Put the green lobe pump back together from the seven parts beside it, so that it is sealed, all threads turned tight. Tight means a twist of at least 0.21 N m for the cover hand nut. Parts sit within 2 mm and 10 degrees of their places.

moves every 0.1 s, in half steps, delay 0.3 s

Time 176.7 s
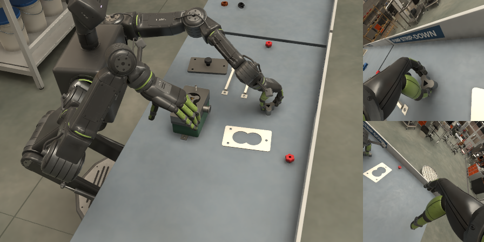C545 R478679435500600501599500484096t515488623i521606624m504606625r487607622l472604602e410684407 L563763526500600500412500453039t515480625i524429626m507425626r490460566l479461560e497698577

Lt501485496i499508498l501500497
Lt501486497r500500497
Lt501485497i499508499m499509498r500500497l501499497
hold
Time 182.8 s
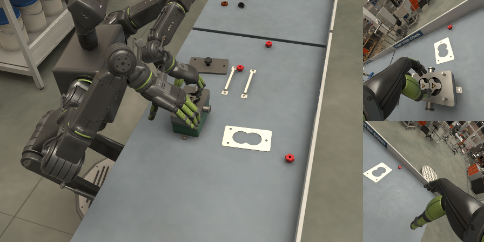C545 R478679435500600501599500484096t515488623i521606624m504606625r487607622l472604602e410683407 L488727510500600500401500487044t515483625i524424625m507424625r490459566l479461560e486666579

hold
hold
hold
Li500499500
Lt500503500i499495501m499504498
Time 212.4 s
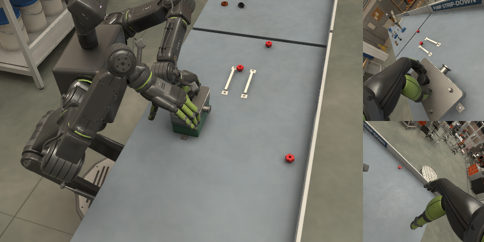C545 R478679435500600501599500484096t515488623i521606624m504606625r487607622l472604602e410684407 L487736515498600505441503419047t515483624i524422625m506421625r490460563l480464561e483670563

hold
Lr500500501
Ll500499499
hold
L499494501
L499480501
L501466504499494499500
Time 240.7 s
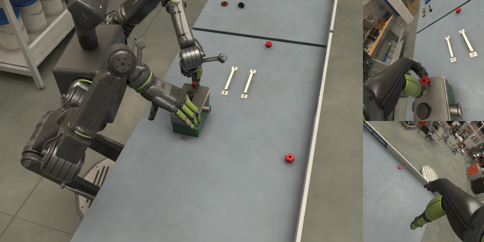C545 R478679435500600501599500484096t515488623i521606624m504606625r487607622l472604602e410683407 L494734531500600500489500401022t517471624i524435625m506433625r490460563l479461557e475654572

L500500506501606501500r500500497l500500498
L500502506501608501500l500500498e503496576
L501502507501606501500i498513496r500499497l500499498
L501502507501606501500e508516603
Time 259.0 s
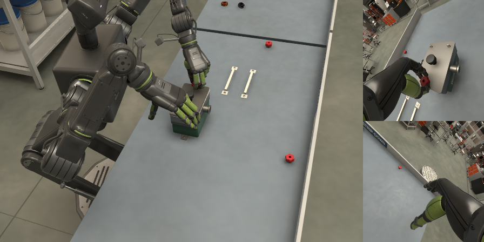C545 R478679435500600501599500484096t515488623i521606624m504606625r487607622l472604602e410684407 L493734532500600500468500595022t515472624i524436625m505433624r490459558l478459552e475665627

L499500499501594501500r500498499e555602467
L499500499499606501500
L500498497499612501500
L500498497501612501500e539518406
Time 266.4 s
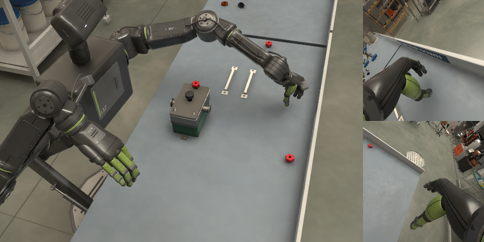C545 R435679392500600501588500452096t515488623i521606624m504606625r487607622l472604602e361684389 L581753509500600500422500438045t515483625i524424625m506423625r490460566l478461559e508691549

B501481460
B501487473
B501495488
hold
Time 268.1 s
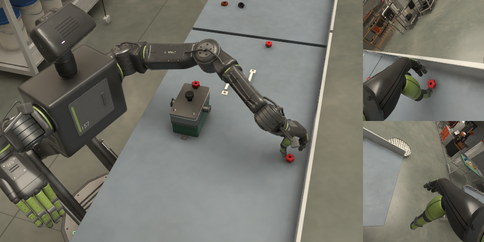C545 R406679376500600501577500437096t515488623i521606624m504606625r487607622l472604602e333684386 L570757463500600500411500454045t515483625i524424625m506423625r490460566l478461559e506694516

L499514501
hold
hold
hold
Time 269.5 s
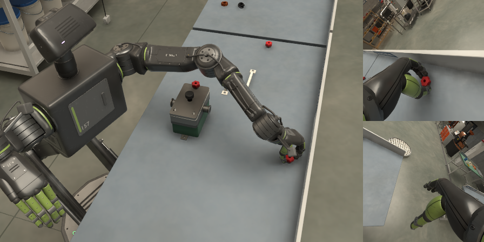C545 R406679376500600501577500437096t515488623i521606624m504606625r487607622l472604602e333684386 L570764463500600500411500455027t515474625i524433626m506432626r490460566l478461559e507697515

Lt502478493i498508497m500509496r500500498l501500498
Lt504468488i498512495m499514494r500500497
Lt503475491i498511496m499512495l501500497
L500488503t502477492r500500497
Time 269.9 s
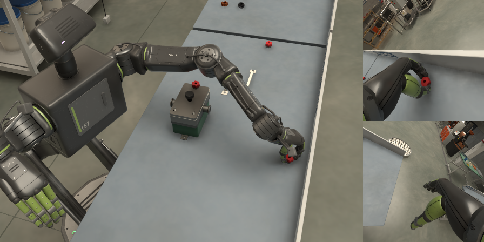C545 R406679376500600501577500437096t515488623i521606624m504606625r487607622l472604602e333684386 L570764463500600500411500455024t515473625i524435626m506433626r490460566l479461559e507697515

L500472503m500513495r500500497l500500498
L492452503500498500500r500500497l500500498
L476434502500496500500e494458509
L450432499500488500500r500500497l500499498e490450507
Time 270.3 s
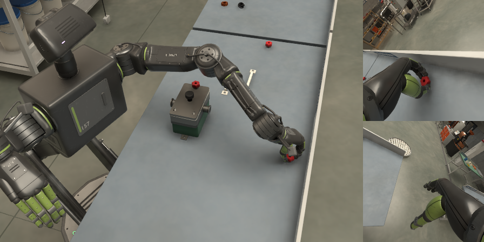C545 R406679376500600501577500437096t515488623i521606624m504606625r487607622l472604602e333684386 L570761463500600500411500455022t516471624i523435625m505433625r490460562l479461556e507696516

L421448495500478500500
L402464493500472500500t501476492i499512497r500499497l500499498
L398470492500468500500t502473490i498514496m500515494l500499498
L397470493501468501500t502470488i498515495m500516493
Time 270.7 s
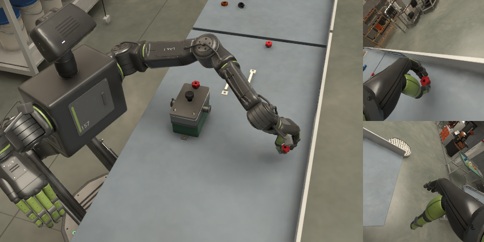C545 R406679376500600501577500437096t515488623i521606624m504606625r487607622l472604602e333684386 L559749462500600500415500447023t516471624i523435625m506433625r490460559l479460553e505686518

L397470493501468501500t503468487i498516495m500517493r499499499e483472480
L397470493500470500500l500499499e482472479
L397468493500470500500r499498499e476466476
L395468492500468503500e463452469
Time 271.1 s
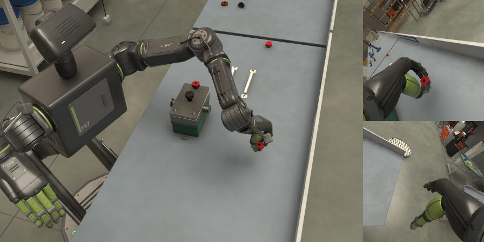C545 R406679376500600501577500437096t515488623i521606624m504606625r487607622l472604602e333684386 L537742460500600500430500428022t515471624i524435625m506433625r490459557l478459552e502680516

L398468492500468503500e456446465
L398470492500468500500e452446466
L398470492500468500500e456458468
L398470492500470503500e460468472
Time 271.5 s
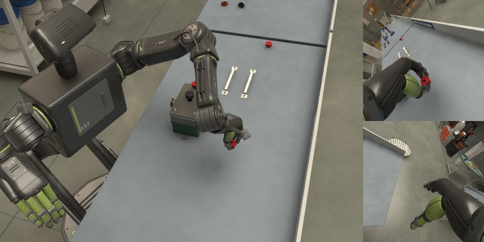C545 R406679376500600501577500437096t515488623i521606624m504606625r487607622l472604602e333684386 L515735458500600500448500414022t515471624i525436625m507433625r490458556l478458551e495670510

L402470493500472503500e453464473
L417476493499474501500e448462476
L438482495499480501500e446462480
L463488497499488501500e458470486
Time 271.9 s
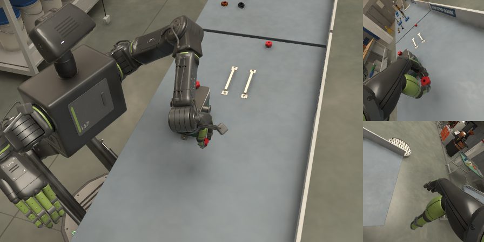C545 R406679376500600501577500437096t515488623i521606624m504606625r487607622l472604602e333684386 L493729456500600500469500405022t515471624i525436625m507433625r490458556l478458551e485661504

L486494500e479486493
hold
hold
hold
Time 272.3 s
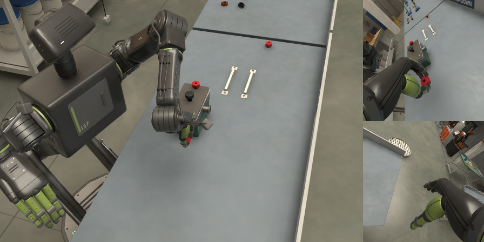C545 R406679376500600501577500437096t515488623i521606624m504606625r487607622l472604602e333684386 L484726455500600500478500402022t515471624i525436625m507433625r490458556l478458551e476655502

B497503504
B489513517
B479525534
B470533546
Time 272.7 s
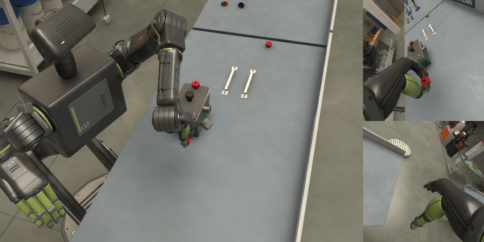C545 R406679376500600501578500437096t515488623i521606624m504606625r487607622l472604602e333684386 L484726456500600500479500402022t515471624i525436625m507433625r490458556l478458551e476655503

B468535549
B472532543
B480522530
B491509513
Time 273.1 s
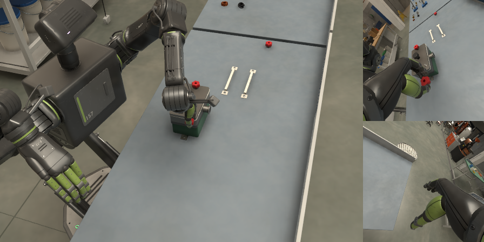C545 R421678398500600500585500447096t515488623i521606624m504606625r487607622l472604602e347683397 L489726487500600499491499400022t515471624i525436625m507433625r490458556l478458551e475654532

Lt504468487m499518492
hold
hold
hold
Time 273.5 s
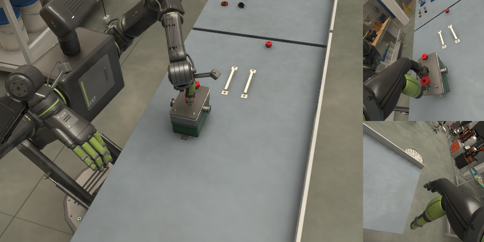C545 R426679407500600500588500452096t515488623i521606624m504606625r487607622l472604602e352684403 L488726499500600499496499400022t515471624i525436625m507433625r490458556l478458551e473655543

hold
hold
hold
hold
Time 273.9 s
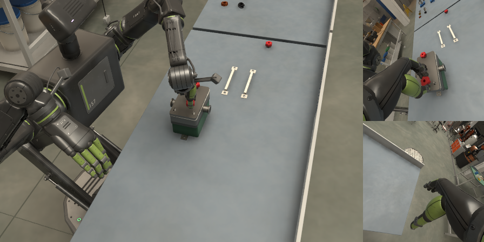C545 R427679406500600501588500452096t515488623i521606624m504606625r487607622l472604602e353684403 L489726499500600499496499400022t516471624i525436625m507433625r490458556l478458551e473655543

L499498501
L500500503
L507508501
L513518496
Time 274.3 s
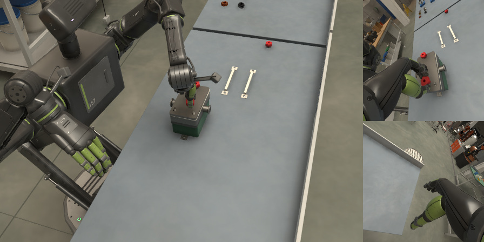C545 R426679406500600501588500452096t515488623i521606624m504606625r487607622l472604602e353684403 L489726498500600500496500400022t516471624i525436625m507433625r490458556l478458551e473655543

L511522494501500501500t505468487i496515494
L507522499
L503516503
L500512503t502475491i498512496m498513495r500499499
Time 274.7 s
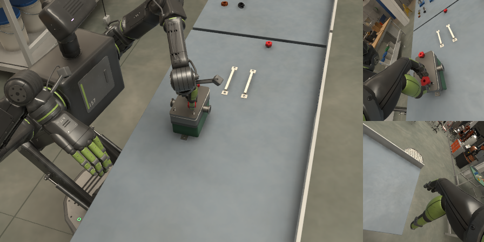C545 R426679406500600501588500452096t515488623i521606624m504606625r487607622l472604602e353684403 L491730497499600500496500400022t516471624i525436625m507433625r490458556l478458551e474657541

L500510503t501477492i498510497m499511495
L500510503
L499506501t500477492
L499502501t500476491i498512496m499512495
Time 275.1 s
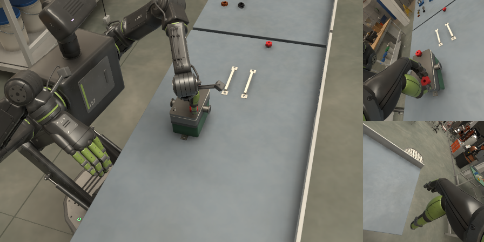C545 R426679406500600501588500452096t515488623i521606624m504606625r487607622l472604602e353684403 L491733497499600500496500400022t518472624i524435625m506434625r490457556l478458551e476659540

Lt500473490i498514496m499514495
Lt500470488i498516495m499516494
L499502501499502501500t500469487i498516494m500516493
L499502501499512501500
L499502501500524500500
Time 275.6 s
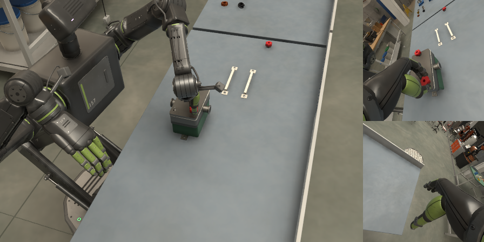C545 R426679406500600501588500452096t515488623i521606624m504606625r487607622l472604602e353684403 L491734497500600500496500400022t518471624i524435625m505434625r490457555l478458551e476659540

L499502501500542500500
L499502501500560500500e492482514
L500502503500582500500
L499502504501600501500
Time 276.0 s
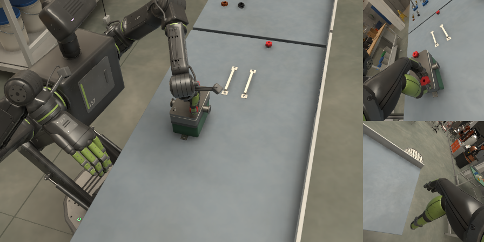C545 R426679406500600501588500452096t515488623i521606624m504606625r487607622l472604602e353684403 L491734497499600500478500402021t518471624i524436625m505434625r490457555l478458551e476658541

L499504504501608501500t499469487i498515495e526498565
L500504503501610501500
L501504504501610501500
L501504504501610501500
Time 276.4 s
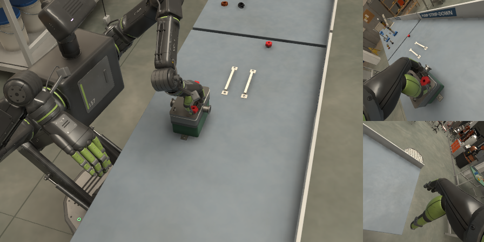C545 R426679406500600501588500452096t515488623i521606624m504606625r487607622l472604602e353684403 L491734497500600500421500439021t518471624i524436625m505434624r490457555l478458551e477655551

L501506504501610501500t499468487i497513496m500515494e529522602
L501506504501610501500
L500506503501608501500e526548605
L501508504500604503500
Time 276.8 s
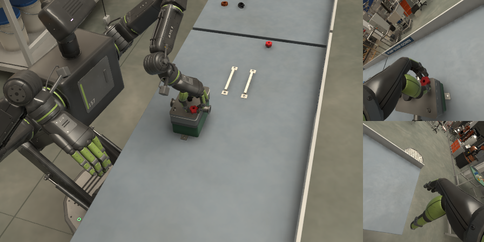C545 R426679406500600501588500452096t515488623i521606624m504606625r487607622l472604602e353684403 L491734497499600500401499517021t517472624i525437624m505435624r490457555l478458551e483658571

L503508503499596501500e519556578
L503508503499586501500
L501508501500580500500
L503506500501580501500e524566521
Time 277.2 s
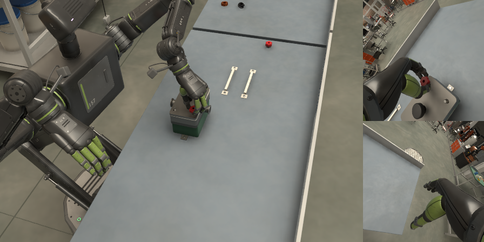C545 R426679407500600501588500452096t515488623i521606624m504606625r487607622l472604602e353684403 L490733497500600500441500581021t516472624i524437625m505434624r490457555l478458551e488668591

L501506499500580503500e533586510
L501506499499582501500e535594493
L501506499499592501500e535592470
L501506499500600503500
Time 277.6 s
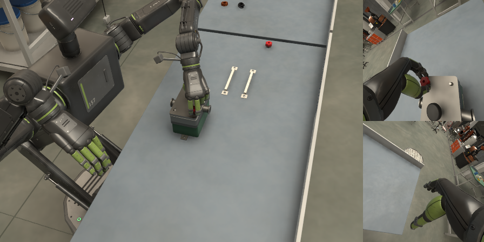C545 R426679407500600501588500452096t515488623i521606624m504606625r487607622l472604602e353684403 L490733498500600501496499600021t516472624i524438625m505435624r490457555l478458551e493682597

L501504496500606503500
L501504496500610500500
L501504496500610500500
L500504494501610501500t498467487e505502398
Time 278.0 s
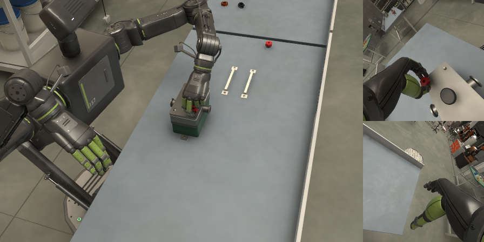C545 R426679407500600501588500452096t515488623i521606624m504606625r487607622l472604602e353684403 L491734498500600501563499578021t516472624i524438625m505435624r490457555l478458551e499696587

L500502494501610501500e497488395
L500502494500610500500
L499502493500604500500e484478414
L499502493501600501500e473438425
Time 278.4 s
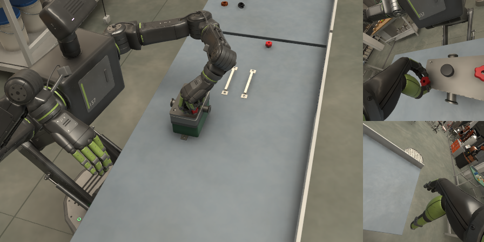C545 R427679407500600501588500452096t515488623i521606624m504606625r487607622l472604602e353684403 L491734499500600500600499508021t517472624i524437625m505435624r490457555l478458551e501697567

L497502494501602501500e459402431
L499502496501604501500e449398438
L497502497501590501500e456428454
L496500499501568501500e472460472
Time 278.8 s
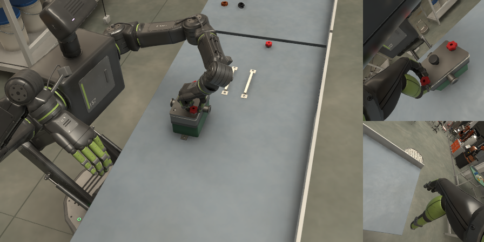C545 R427679407500600501588500452096t515488623i521606624m504606625r487607622l472604602e353684403 L492734498500600500577500436021t517471624i525436625m505434624r490457555l478458551e495685551

L496502499500540500500
L496502499500516500500t498470487i497515494
hold
hold
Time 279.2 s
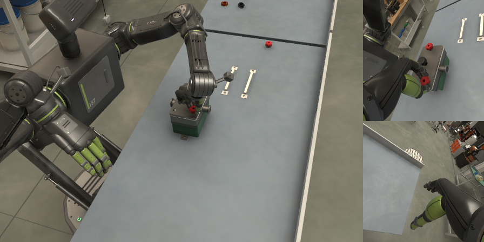C545 R426679406500600501588500452096t515488623i521606624m504606625r487607622l472604602e352684403 L492734498500600500536500407021t515470624i525436625m505433625r490457555l478458551e489675544

L494500500499498501500t499474490i497512496m500515495
L494500500499494501500t499489497i499505499m501506498
L494500500499486501500t500501500i500499500m500499500e497498500
L494500500500474500500t500503500i500497500m500498500
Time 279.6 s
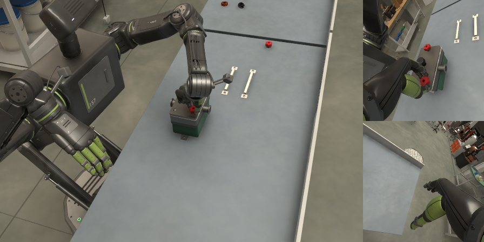C545 R427679406500600501588500452096t515488623i521606624m504606625r487607622l472604602e352684403 L492734498500600500535500406021t515471624i525436625m505433625r490457555l478458551e489675544

L497500500499456499500t500504500i500496500m499496500
L497500500497436500500t500509500i499491500m500491500r500502504l500502503e511504520
L500500503497414500500i499492500r500501503l500501503
L501498504499400499500t500505500i499493500m501498500r500502507l501502506
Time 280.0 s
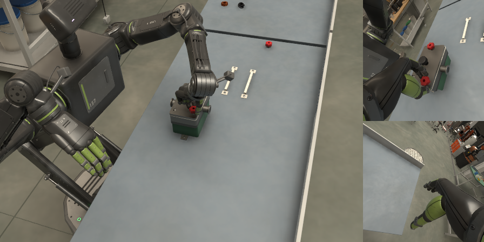C545 R426679406500600501588500452096t515488623i521606624m504606625r487607622l472604602e353684403 L491734497500600500553500415028t515474624i525432625m505430625r490457555l478458551e489675545

L500500506499394499500i499499500r500501504l501501503
L497498506500392500500e529530590
L496498504499394501500r500500502l500500502e533554603
L499500504497394500500i500501500r500500502e522548606
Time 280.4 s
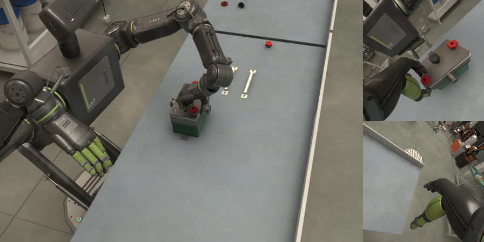C545 R427679406500600501588500452096t515488623i521606624m504606625r487607622l472604602e352684403 L492735497501600500596499471042t515481624i524424625m506425625r490459562l478460556e493676556

L500498503499392499500r500500502
L497498503499392499500r500500502l500500502
L497496503499392499500r500500502e475468588
L499498504499394499500l501500501
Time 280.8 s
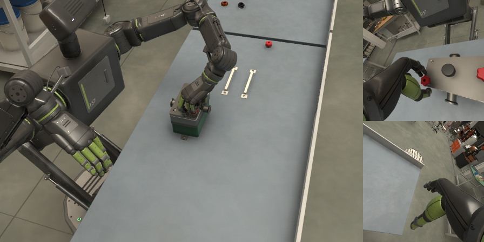C545 R427679406500600501588500452096t515488623i521606624m504606625r487607622l472604602e353684403 L492735498500600501586500550041t515481624i523426625m506426625r490459564l478460558e498684579

L497498503499404499500l501501501e462444550
L499500501499414499500
L500498503499422499500e451420504
L500496503499426499500
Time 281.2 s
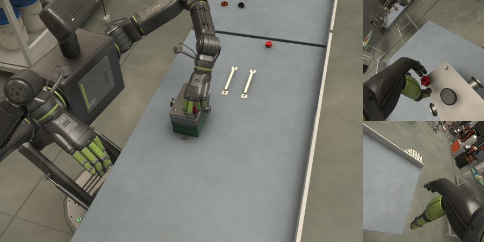C545 R426679406500600501588500452096t515488623i521606624m504606625r487607622l472604602e353684403 L491734498500600501526499597040t515481624i524426625m506426625r490459566l479461559e491675594

L499496501499430499500
L499498501500432500500
L501498501500432500500e445432448
L501498501499434499500e474468461
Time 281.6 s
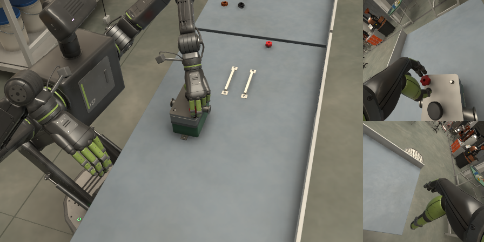C545 R426679406500600501588500452096t515488623i521606624m504606625r487607622l472604602e353684403 L491734498500600500471500596040t515481624i524426625m506426625r490459566l479461560e479656591

L501498501499436499500e498492467
L501498501499422499500e515506459
L500498500499404499500e528516438
L501498499499396499500e514506415
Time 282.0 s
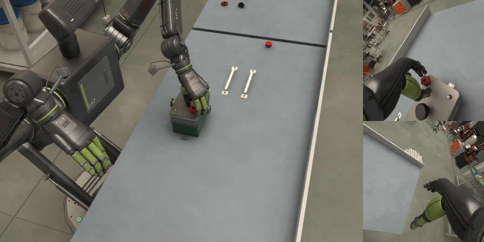C545 R426679406500600501588500452096t515488623i521606624m504606625r487607622l472604602e353684403 L491734498500600501430500571040t515481624i524426625m506426625r490459566l479461560e472647582

L501496499499394499500
L499496499499392499500e497508404
L496498499499392499500e529544419
L499500501499392501500e531552426
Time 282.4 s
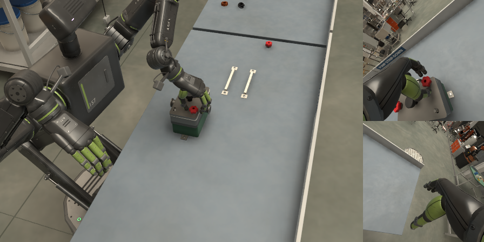C545 R426679406500600501588500452096t515488623i521606624m504606625r487607622l472604602e353684403 L491734497500600500400500503040t515481624i524426625m506426625r490459566l479461560e474648565

L500500503499392501500
L499498501500394500500e493520436
L499498501500394500500e490516445
L499498501499410499500
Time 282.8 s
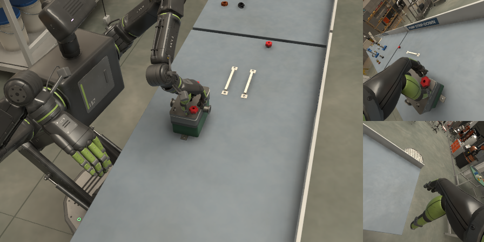C545 R427679406500600501588500452096t515488623i521606624m504606625r487607622l472604602e353684403 L491734497500600500430500429040t515481624i524426625m506426625r490459566l479461560e478656549

L501498501499432499500e496510476
L501498501497460500500
hold
L499498504500498500500
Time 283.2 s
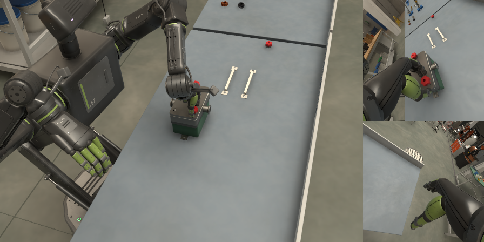C545 R426679406500600501588500452096t515488623i521606624m504606625r487607622l472604602e353684403 L491734497500600500490500400040t515481624i524426625m506426625r490459566l479461560e476659540

hold
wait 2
L500498503500504500500t500496500i500504500m500505500
L500498503500506500500
L500498503500506500500t500496500i500504500m500505500e493494499
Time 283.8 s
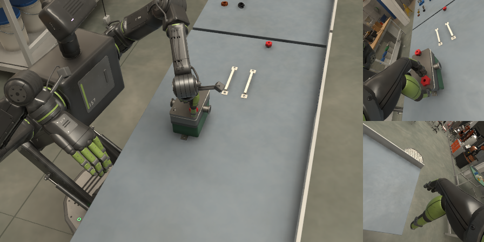C545 R426679406500600501588500452096t515488623i521606624m504606625r487607622l472604602e353684403 L491734497500600500497500400040t515481624i524426625m506426625r490459566l479461560e476659540

L500500503500506500500t500496500i500504500m500505500
L497498503500506500500i500504500m500505500
L499498501500510500500t500497500i500504500m500499500
L499498501500520500500t500496500i500505500m500499500
